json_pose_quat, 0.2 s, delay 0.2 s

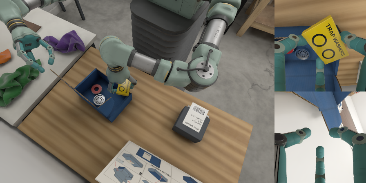R 660 -173 277, 28 90 -32, -41 42 81, 40, tips 0 -28 146, 24 14 146, -24 14 146. L 500 39 114, 0 0 -100, -44 90 0, 61, tips 0 48 146, 28 -17 145, -30 -17 145. Base. Camera 711 298 731, -33 -26 -90, -60 80 -1
{"right": {"position": [0.660, -0.173, 0.277], "rotation": [0.239, -0.096, 0.807, 0.531], "gripper": 0.040, "thumb": [0.000, -0.028, 0.146], "index": [0.024, 0.014, 0.146], "middle": [-0.024, 0.014, 0.146]}, "left": {"position": [0.500, 0.039, 0.114], "rotation": [0.002, 0.226, -0.974, 0.001], "gripper": 0.061, "thumb": [0.000, 0.048, 0.146], "index": [0.028, -0.017, 0.145], "middle": [-0.030, -0.017, 0.145]}, "base": [0.000, 0.000, 0.000]}

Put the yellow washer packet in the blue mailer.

{"right": {"rotation": [0.239, -0.096, 0.808, 0.531], "middle": [-0.025, 0.014, 0.146]}, "left": {"position": [0.560, 0.005, 0.087], "rotation": [-0.002, 0.240, -0.971, 0.000], "gripper": 0.046, "thumb": [0.000, 0.033, 0.144], "index": [0.025, -0.007, 0.143], "middle": [-0.028, -0.009, 0.144]}}
